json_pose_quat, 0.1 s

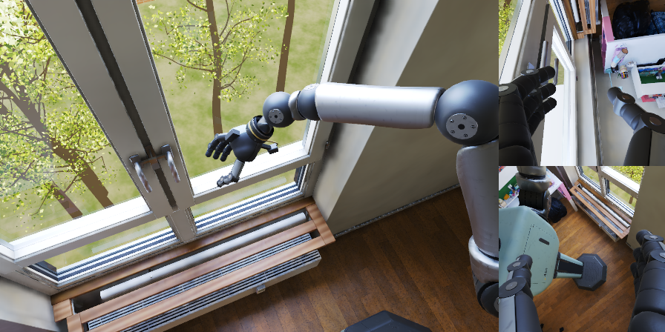R 374 -23 1577, -32 66 -68, 95 19 -26, 126, tips 0 -75 145, 23 74 147, 0 74 147, -23 74 147. L 140 870 1300, -39 49 -78, -84 -54 8, 66, tips 0 43 145, 23 -41 147, 0 -41 147, -23 -41 147. Camera -251 626 2097, 46 19 -87, 39 -92 0
{"right": {"position": [0.374, -0.023, 1.577], "rotation": [0.372, -0.620, -0.675, -0.148], "gripper": 0.126, "thumb": [0.000, -0.075, 0.145], "index": [0.023, 0.074, 0.147], "middle": [0.000, 0.074, 0.147], "ring": [-0.023, 0.074, 0.147]}, "left": {"position": [0.140, 0.870, 1.300], "rotation": [0.125, -0.820, 0.464, 0.311], "gripper": 0.066, "thumb": [0.000, 0.043, 0.145], "index": [0.023, -0.041, 0.147], "middle": [0.000, -0.041, 0.147], "ring": [-0.023, -0.041, 0.147]}}

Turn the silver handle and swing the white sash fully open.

{"right": {"position": [0.374, -0.023, 1.576]}, "left": {"position": [0.139, 0.875, 1.294], "rotation": [0.131, -0.809, 0.482, 0.308], "index": [0.023, -0.041, 0.146], "middle": [0.000, -0.041, 0.146], "ring": [-0.023, -0.041, 0.146]}}
